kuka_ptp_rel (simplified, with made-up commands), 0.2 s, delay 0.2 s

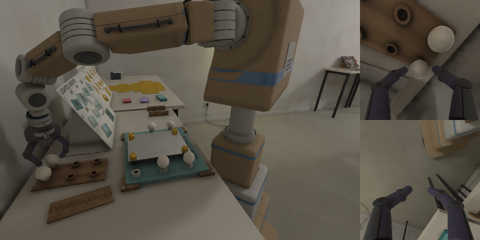R joints 124 70 -126 142 -79 3 87, 241 -379 172, 0 0 -100, 33 95 0, 31, tips 0 -24 146, 0 24 147. L joints 84 50 -116 48 -51 18 -3, 473 543 52, 21 -4 -98, 17 99 0, 50, tips 0 33 146, 0 -33 147. Torso joints 549. Base. Camera -188 734 425, 52 -76 -39, -82 -57 1

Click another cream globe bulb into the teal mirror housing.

L: GRIP(34.8)
L: SET_thumb({thumb_x 0.0, thumb_y -3.4, thumb_z 0.1})
L: SET_index({index_x 0.0, index_y 4.2, index_z 0.1})
